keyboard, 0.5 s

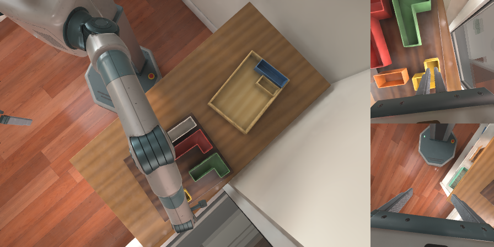R -645 833 104, 0 100 0, 92 0 -40, 128. L 0 1044 -264, 0 100 1, 57 0 -82, 13. Base. Camera 1128, 1 100 9, 100 -1 0

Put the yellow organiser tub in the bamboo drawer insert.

L> f1
